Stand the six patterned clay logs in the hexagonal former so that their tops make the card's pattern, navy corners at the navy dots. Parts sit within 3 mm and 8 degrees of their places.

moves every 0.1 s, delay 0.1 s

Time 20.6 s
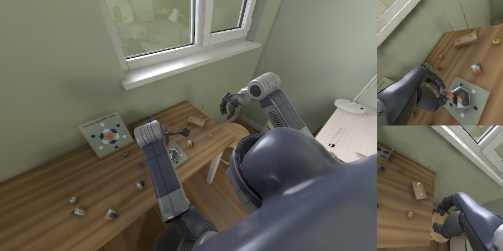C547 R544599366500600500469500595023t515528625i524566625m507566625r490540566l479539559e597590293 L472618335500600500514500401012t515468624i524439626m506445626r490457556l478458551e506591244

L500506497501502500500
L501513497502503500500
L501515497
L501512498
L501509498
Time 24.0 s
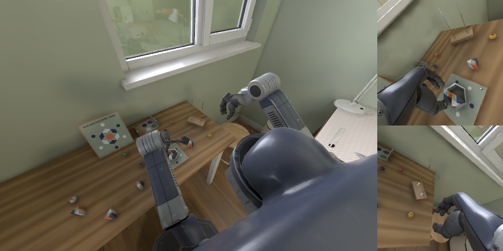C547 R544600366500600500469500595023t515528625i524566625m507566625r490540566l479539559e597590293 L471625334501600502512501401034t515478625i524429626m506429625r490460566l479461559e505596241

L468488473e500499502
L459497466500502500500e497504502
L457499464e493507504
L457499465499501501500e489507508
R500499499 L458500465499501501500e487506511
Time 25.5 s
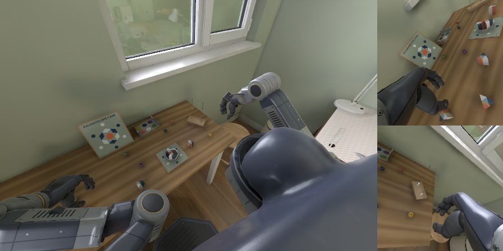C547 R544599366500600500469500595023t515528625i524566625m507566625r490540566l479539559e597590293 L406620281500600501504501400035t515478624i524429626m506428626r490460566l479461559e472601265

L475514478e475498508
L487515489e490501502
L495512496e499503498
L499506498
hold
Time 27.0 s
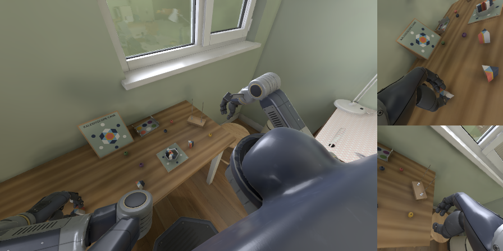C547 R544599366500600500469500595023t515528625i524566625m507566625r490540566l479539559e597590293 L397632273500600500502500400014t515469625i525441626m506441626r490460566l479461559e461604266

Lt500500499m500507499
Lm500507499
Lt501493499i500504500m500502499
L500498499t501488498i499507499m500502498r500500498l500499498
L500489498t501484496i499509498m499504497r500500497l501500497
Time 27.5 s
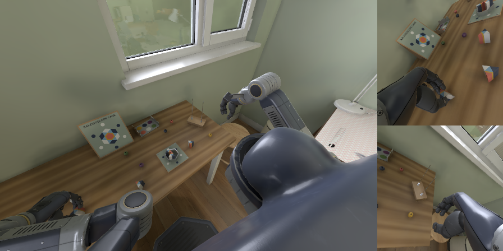C547 R544599366500600500469500595023t515528625i524566625m507566625r490540566l479539559e597590293 L397632273500600500502500400013t515471625i524442626m506445626r490460566l479461559e462604266

L501478499500501500500t500487496i499507497l501500497e494488510
L506470504500506500500t500490498i499506498m500504498r500500497l501500497e499461526
L513465509500510500500t500492498r500500497e505437533
L524470517500512500500t501491498i498506498m500505497l500500498e519434523
L536484525500514500500t501489497r500500497l500500498e539442509
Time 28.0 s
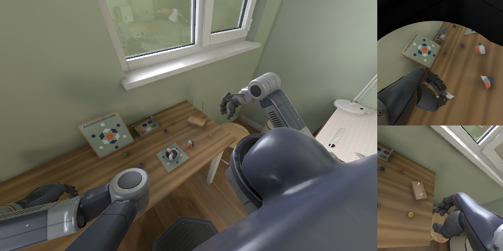C547 R544599366500600500469500595023t515528625i524566625m507566625r490540566l479539559e598590293 L401618276500600500492500400011t514469625i525443626m506444626r490460561l479461555e461588275

L544495531500515500500t501490497l500499498e550448497
L546498533500515500500r500499497l500499498e549450489
L546499533500515500500t501489497e543464484
L546500533500515500500t501488497i498507498l500499499e537485481
L546499533500515500500t501489497r500499499l500499499e533496480
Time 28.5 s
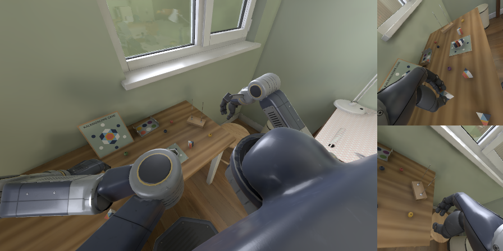C547 R544599366500600500469500595023t515528625i524566625m507566625r490540566l479539559e597589293 L425615294500600500464500407011t515469624i524443626m506444625r490459557l479460552e484560274

L546498533500515500500t501491498i499506498m500504498e530498480
L547499533501514500500r499498499l500499499e523499482
L546500533501514500500m500505498e518499485
L546500533501515500500t501489497e512500489
L546499533501515499500t501488497i498507498m500506498e510500491
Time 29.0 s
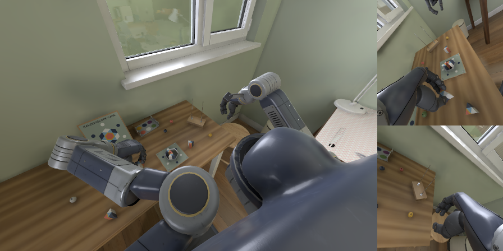C547 R544599366500600500469500595023t515528625i524566625m507566625r490540566l479539559e597590293 L451615313500600500439499420011t514469625i525443626m506444625r490457556l478458551e499559264

L543500531500514499500t501487496i498507497e505507495
L539501527500512500500m500506497e503507497
L530504521501510500500
L519507513501507499500
L509507506501504499500
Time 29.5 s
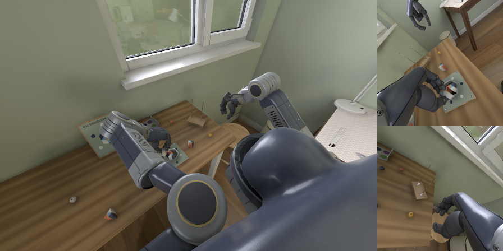C547 R544599366500600500469500595023t515528625i524566625m507566625r490540566l479539559e597590293 L471617328500600499422499437010t514469624i525443625m506444626r490457556l478458551e501561261

L503503501t501490497i498506498m500505497
Lt501492498m500504498
L500499499
Lt501491498
L499503499
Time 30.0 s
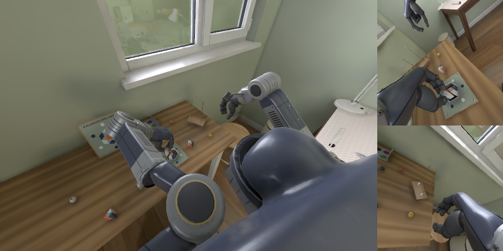C547 R544599366500600500469500595023t515528625i524566625m507566625r490540566l479539559e597590293 L473618330500600500421500439011t515469624i524443626m506444625r490457556l478458551e501563261

L499510499501499500500
L500514499
L501513499501499500500
L502510500
L503506500
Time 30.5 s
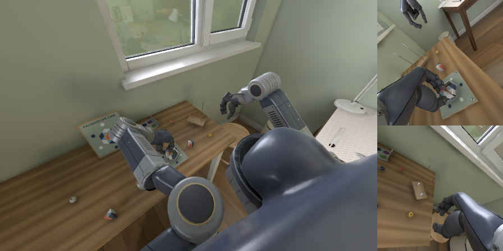C547 R544599366500600500469500595023t515528625i524566625m507566625r490540566l479539559e597590293 L473624330500600501422501437011t515469625i524443626m506444625r490457556l478458551e501566261

L502503501
L501503500
L500504499
L499503498
L499502498
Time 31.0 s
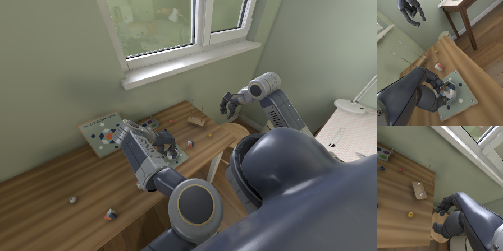C547 R544599366500600500469500595023t515528625i524566625m507566625r490540566l479539559e597590293 L474627331500600501422501437011t515469625i524443626m506444625r490457556l478458551e501567261

hold
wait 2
Lt501495499i499503499m500502499
L500499499t501500500i500501500m500501500
Lt500502500i500498500m500498500
Lt500503500i500497500m500497500
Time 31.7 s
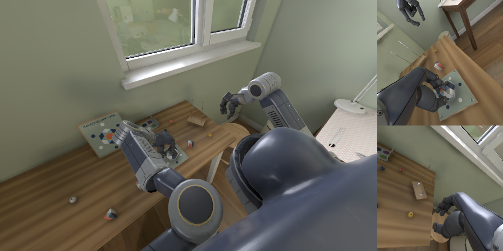C547 R544599366500600500469500595023t515528625i524566625m507566625r490540566l479539559e597590293 L474627330500600501422501437012t515470625i524443626m506444626r490457556l478458551e501568261

Lt499504500i500496500m500496500
Lt500506500i500491500m500489500r500501502l500501501
L500500499t500503500i499493500m500491500r500501504l501503503
Lt500499500m500494500l500501504
Lr500501507l500501503
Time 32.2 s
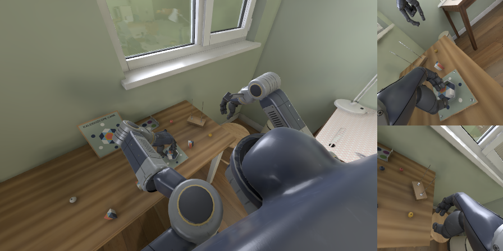C547 R544599366500600500469500595023t515528625i524566625m507566625r490540566l479539559e597590293 L474627331500600501422501437027t515476625i524434626m506434626r490458558l478460552e501568261

Lt500498500r500501505l500499504
Lr500501505l501501504
Ll501501504
hold
hold
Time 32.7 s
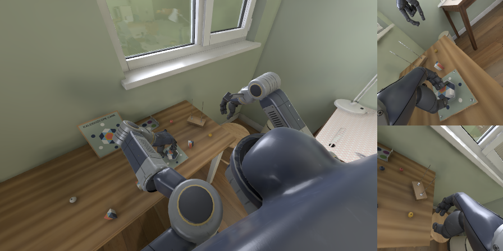C547 R544599366500600500469500595023t515528625i524566625m507566625r490540566l479539559e597590293 L474627331500600501422501437026t515474625i524433626m506432626r490460566l479461559e501568261

L500491499t500504500i500495500m500496500e500493501
L499484497e501487501
L492482488e502491499
L483485477500499500500e502496498
L473491466499498500500e500497500
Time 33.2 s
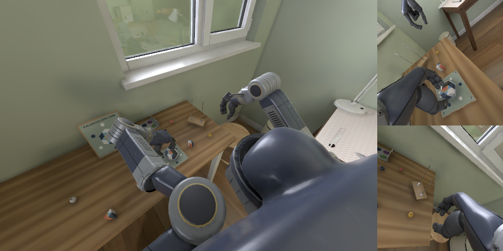C547 R544600366500600500469500595023t515528625i524566625m507566625r490540566l479539559e597590293 L471622327500600501422501437034t515477625i524428626m506429626r490460566l479461559e502565260

L466497457499498500500e498500502
L463499453499498500500e496503504
L464500454499498500500e492505507
L468506459499498500500e490505509
L473512466499498500500e488498511
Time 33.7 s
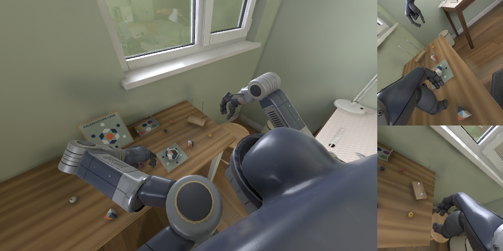C547 R544599366500600500469500595023t515528625i524566625m507566625r490540566l479539559e597590293 L453620305500600501425501434035t515478625i524428626m506429626r490460566l479461559e500565262

L483516478e492497508
L492515489
L497510496
L499503498500499501500
L500500499
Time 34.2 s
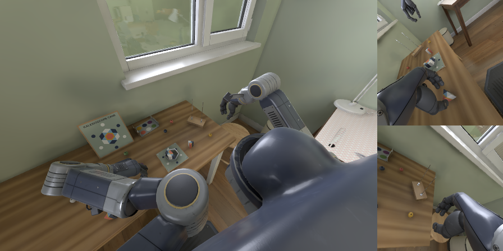C547 R544600366500600500469500595023t515528625i524566625m507566625r490540566l479539559e597590293 L447627297500600500426500433035t515478625i524428626m506429626r490460566l479461559e496566265

L500499499500500500500
hold
hold
L500506499t500493500i500506500m500505500
L500512499m500506500
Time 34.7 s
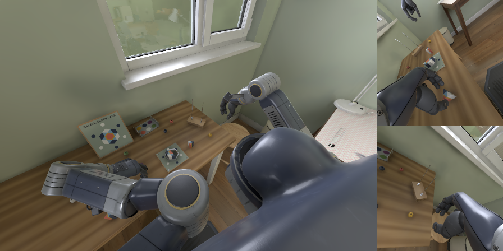C547 R544600366500600500469500595023t515528625i524566625m507566625r490540566l479539559e597590293 L447627297500600500426500432034t515478625i524428626m506429626r490460566l479461559e497566265

L500511499t500493500i500507500m500506500
L500508498t500494500i500507500m500506500
L500504499t500495500i500507500m500506500
L500501499t500495500i500507500m500506500
Lt500499499m500506499
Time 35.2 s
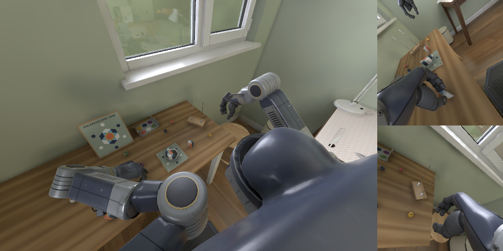C547 R544599366500600500469500595023t515528625i524566625m507566625r490540566l479539559e597590293 L447632297500600500426500432015t515469625i524439626m506438626r490460566l479461559e496569265

Li500501499m500507499
Lm500507499
Lt501492499i499504499m500502499
Lt501486497i499507499m500502498r500500497l500499498
Ll501500497
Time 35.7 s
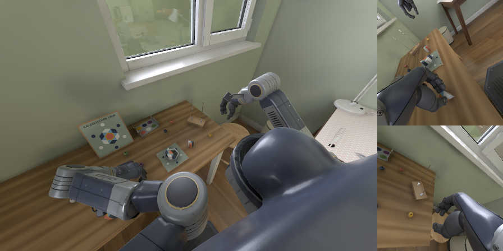C547 R544600366500600500469500595023t515528625i524566625m507566625r490540566l479539559e597590293 L447632297500600500426500432013t515470625i524441626m507442626r490460566l479461559e496569265

L500498499t501488497m499504498r500500497l501499497
L500490499500499500500r500500497l501499498
L501478500500497500500l501499498e504485499
L506466506500489500500m500505497r500500497l500500498e513474492
L512460513500480500500i498507497l500500498e522471482
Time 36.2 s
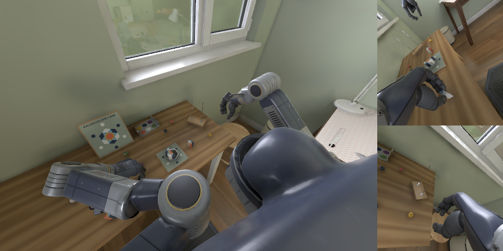C547 R544599366500600500469500595023t515528625i524566625m507566625r490540566l479539559e597590293 L448625297500600500429500429011t515467625i524441626m506441626r490460561l479460555e497566264

L522471524500476500500r500499497l500500498e529479471
L531488535500475500500t502488496m500505498r500499497l500499498e530489466
L535497540500475500500t502487496i499508498m500506498l500499498e526496466
L535499541501475500500r500499498e521499469
L535500540501475501500l500499499e517504473
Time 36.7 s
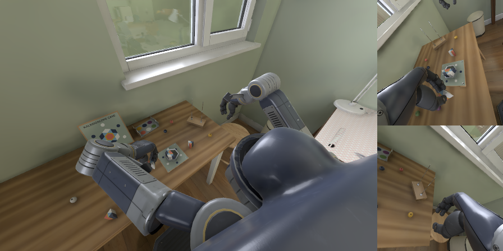C547 R544600366500600500469500595023t515528625i524566625m507566625r490540566l479539559e597589293 L462616314500600499468499405010t515467624i525441626m506441625r490459557l478459552e511556250

Re500498497 L535499540501476501500i498508497r500499499l500499499e512505480
L532502536501478501500e507507488
L528505531501481500500e504510493
L520506522501485500500e501510498
L511508512501490500500
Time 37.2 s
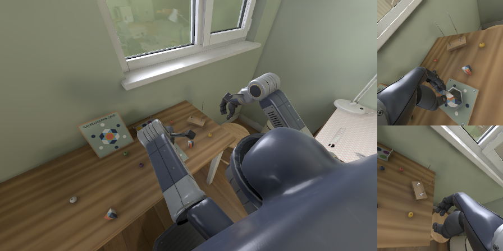C547 R544600366500600500469500595023t515528625i524566625m507566625r490540566l479539559e597590293 L479616334500600500508499400010t515467624i525442626m506441625r490458556l478458551e516559241

L505506505
hold
hold
hold
L500506497501498500500
L500513496502497499500
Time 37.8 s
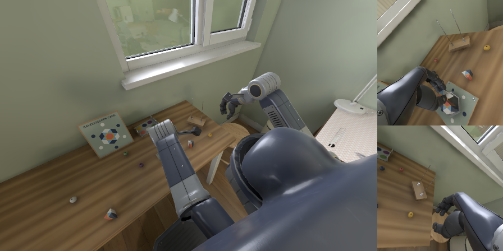C547 R544599366500600500469500595023t515528625i524566625m507566625r490540566l479539559e597589293 L481619337500600500514500401010t515467624i525442626m506441625r490458556l478458551e516562241

L499515497
L498513498
L498509498
L499506497
L499507498
